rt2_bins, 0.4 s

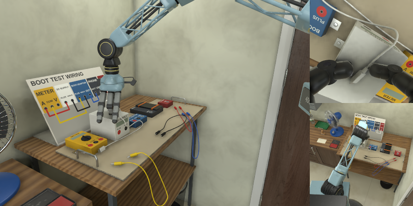R 849 -205 112, 0 1 -100, -21 98 1, 23, tips 0 -24 158, 30 125 157, 0 22 160, -30 125 157. Base. Camera 449 605 452, 24 -92 -32, -97 -26 0

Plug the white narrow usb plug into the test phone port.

0 128 132 130 113 128 71 217 128 128 128 128 128 128 128 128 128 128 128 128 128 128 128
